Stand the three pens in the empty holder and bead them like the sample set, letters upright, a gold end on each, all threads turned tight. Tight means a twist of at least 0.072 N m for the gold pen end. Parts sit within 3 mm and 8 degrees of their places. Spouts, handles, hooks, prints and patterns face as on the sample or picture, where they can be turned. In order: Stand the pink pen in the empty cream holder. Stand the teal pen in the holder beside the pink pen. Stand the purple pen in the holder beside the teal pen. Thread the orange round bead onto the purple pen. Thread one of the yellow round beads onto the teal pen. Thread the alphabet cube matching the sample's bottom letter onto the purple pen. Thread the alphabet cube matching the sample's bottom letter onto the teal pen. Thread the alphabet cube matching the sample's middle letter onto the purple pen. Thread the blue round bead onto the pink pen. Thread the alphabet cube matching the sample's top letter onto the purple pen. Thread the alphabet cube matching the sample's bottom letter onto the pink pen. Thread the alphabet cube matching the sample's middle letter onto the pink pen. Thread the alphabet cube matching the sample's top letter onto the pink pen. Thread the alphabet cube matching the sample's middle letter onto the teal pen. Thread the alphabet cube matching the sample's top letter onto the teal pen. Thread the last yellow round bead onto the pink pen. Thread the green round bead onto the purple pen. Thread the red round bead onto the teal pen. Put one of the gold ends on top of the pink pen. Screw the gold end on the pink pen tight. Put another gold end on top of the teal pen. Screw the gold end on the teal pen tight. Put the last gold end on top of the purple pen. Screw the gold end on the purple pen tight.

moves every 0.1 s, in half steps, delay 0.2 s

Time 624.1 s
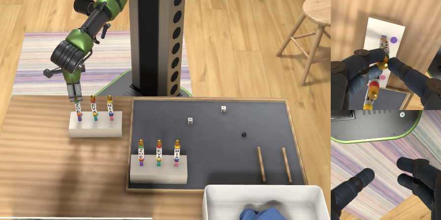C547 R428865716499600500438500421027t500477645i512522647m488522647e426729729 L434779533501600501481499598003t500510645i512491646m488489647e476697588

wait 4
Lt500494497i500503499m500507497
Lt500498499i500501500m500502499
Lt500501500i500499500m500499500
Lt500502500i500498500m500498500
Lt500503500i500497500m500497500
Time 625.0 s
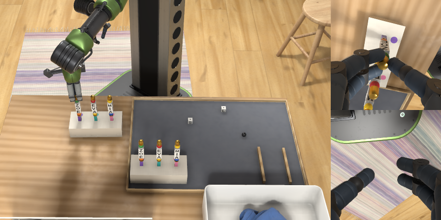C547 R428865716499600500438500421027t500477645i512522647m488522647e426729729 L434779533501600501481499598004t500511645i512490646m488489647e476697588

Lt500504500i500496500m500496500
Lt500506500i500492500m500493499
Li500494500m500495499
Li500497501m500497500
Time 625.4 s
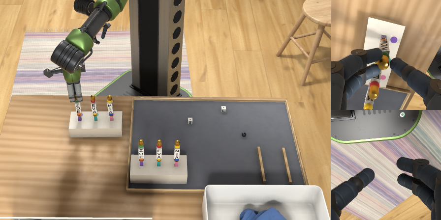C547 R428865716499600500438500421027t500477645i512522647m488522647e426729729 L434779533501600501481499598011t500514645i512487646m488486647e476697588

hold
L500500502500492500500m500501500
L500500502500458500500m500501500
L500502500498418500500
